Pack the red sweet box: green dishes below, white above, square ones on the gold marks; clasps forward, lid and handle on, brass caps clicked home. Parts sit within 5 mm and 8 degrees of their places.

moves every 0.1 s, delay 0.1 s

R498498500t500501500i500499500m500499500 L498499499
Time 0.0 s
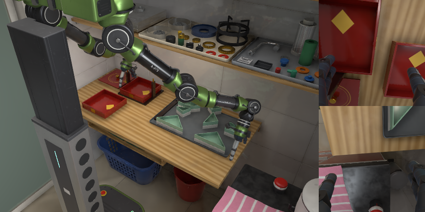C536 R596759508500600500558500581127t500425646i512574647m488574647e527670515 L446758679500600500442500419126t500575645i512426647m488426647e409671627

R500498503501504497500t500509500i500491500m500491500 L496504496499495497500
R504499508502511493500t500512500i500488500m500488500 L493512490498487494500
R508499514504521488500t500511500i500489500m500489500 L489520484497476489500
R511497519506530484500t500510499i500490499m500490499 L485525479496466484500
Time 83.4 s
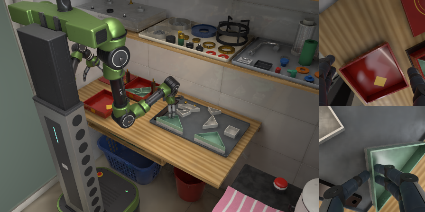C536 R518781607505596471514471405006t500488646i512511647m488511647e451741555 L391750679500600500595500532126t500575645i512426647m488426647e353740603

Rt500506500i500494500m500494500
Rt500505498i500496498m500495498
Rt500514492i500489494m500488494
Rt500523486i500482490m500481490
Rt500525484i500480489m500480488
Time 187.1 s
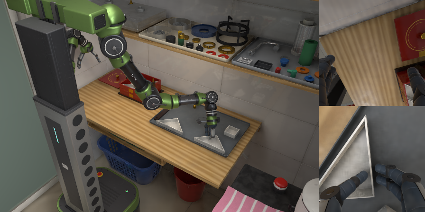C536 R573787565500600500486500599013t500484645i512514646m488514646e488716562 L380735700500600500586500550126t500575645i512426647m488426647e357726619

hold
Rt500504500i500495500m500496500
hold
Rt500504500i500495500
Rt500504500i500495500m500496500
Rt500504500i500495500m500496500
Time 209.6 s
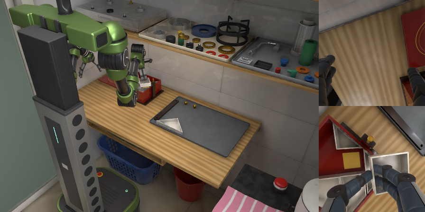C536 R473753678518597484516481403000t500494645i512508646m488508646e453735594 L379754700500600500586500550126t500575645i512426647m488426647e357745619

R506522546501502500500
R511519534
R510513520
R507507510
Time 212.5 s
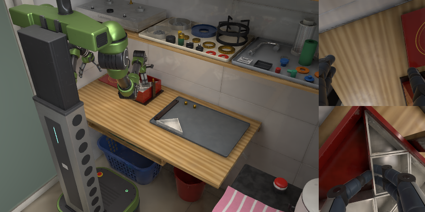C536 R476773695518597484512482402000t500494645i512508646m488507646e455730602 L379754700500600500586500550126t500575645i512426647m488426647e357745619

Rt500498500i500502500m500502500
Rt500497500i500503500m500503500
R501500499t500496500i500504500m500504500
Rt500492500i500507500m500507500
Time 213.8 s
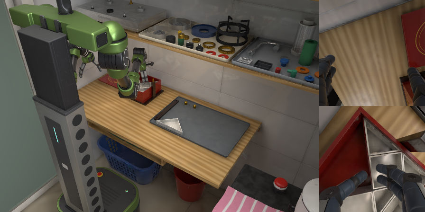C536 R476767695518597484511482402016t500483645i512516647m488516647e455729603 L379754700500600500586500550126t500575645i512426647m488426647e357745619

hold
hold
hold
R496491490500497500500t500496500i500504500m500504500
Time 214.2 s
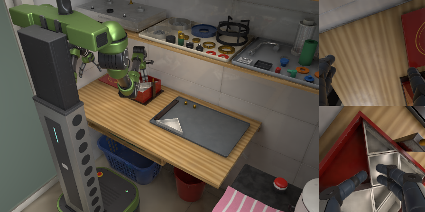C536 R476765694517597484511481402016t500483645i512516647m488516647e455729603 L379754700500600500586500550126t500575645i512426647m488426647e357745619

R491483479500494500500t500487500i500513500m500513500
R483480460501485501500t500480500i500521500m500521500
R476482443501476501500t500475500i500526500m500526500
R472485429501467502500t500475500i500526500m500526500
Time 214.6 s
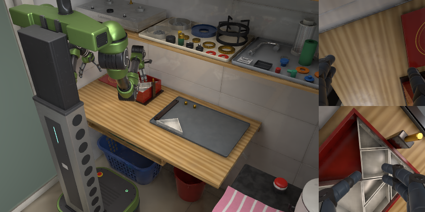C536 R473761688519597486520482404044t500469646i512530647m488530647e454732600 L379754700500600500586500550126t500575645i512426647m488426647e357745619

R470488422500462502500
R471492417500458503500
R474496415500455503500
R478502414501451503500
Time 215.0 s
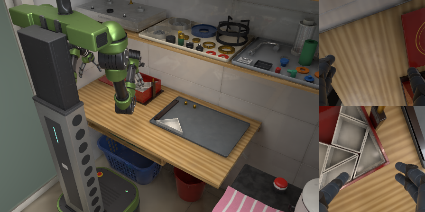C536 R463758664521598496557484419086t500448646i512551647m488551647e451740580 L379754700500600500586500550126t500575645i512426647m488426647e357745619

R482506415503449503500
R486510421507448502500
R489512429511449501500
R493513440516450497500
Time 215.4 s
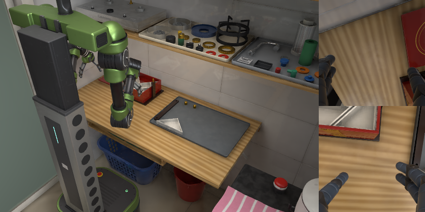C536 R457759639518598511591488461087t500448646i512551647m488551647e447745555 L379754700500600500586500550126t500575645i512426647m488426647e357745619

R497514449519452493500
R503515455519454486500
R509516458517456479500
R512517458512456474500
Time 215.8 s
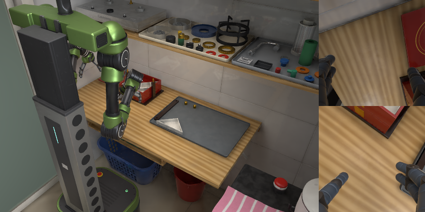C536 R456763625513593535599484503087t500448646i512551647m488551647e439742531 L379754700500600500586500550126t500575645i512426647m488426647e357745619

R514518455507456471500
R515519452500456469500
R518519448495456469500
R527518447489456469500
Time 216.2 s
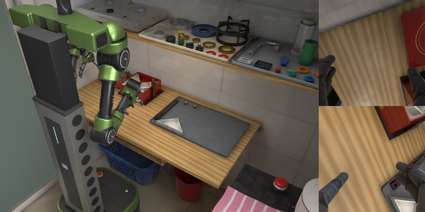C536 R461770610519583553573452549087t500447646i512551647m488551647e430735514 L379754700500600500586500550126t500575645i512426647m488426647e357745619

R537517448485457470500
R548514454480458472500
R555510462476459474500
R560506473473459477500
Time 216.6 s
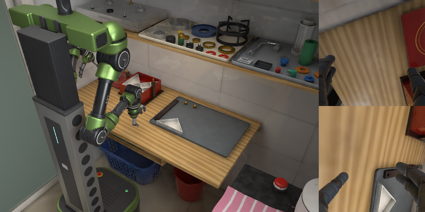C536 R472775594521584549525447581087t500447646i512551647m488551647e420729508 L379754700500600500586500550126t500575645i512426647m488426647e357745619

R561502482471459481500
R561500487468459487500
R559498491466459493500
R557498494466461502500
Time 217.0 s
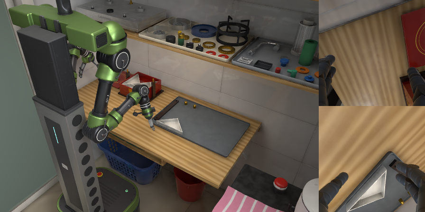C536 R490776587519593531476474594087t500447646i512551647m488551647e420735520 L379754700500600500586500550126t500575645i512426647m488426647e357745619

R555498499469463509500
R555498506476466510500
R554499512484470508500
R548499514491476504500
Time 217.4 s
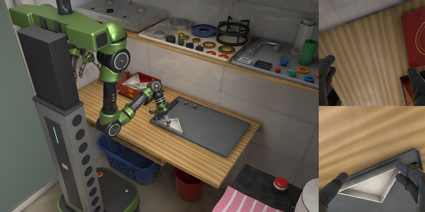C536 R507776586503600505441498581087t500447646i512551647m488551647e433743539 L379754700500600500586500550126t500575645i512426647m488426647e357745619

R539499514496483501500
R525498509
R514499505500495499500
hold
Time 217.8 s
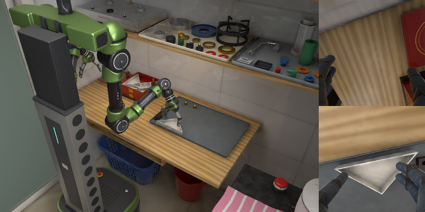C536 R519776590500600500427500569087t500447646i512551647m488551647e442745549 L379754700500600500586500550126t500575645i512426647m488426647e357745619

hold
R500499500
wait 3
R499500500
R498500500
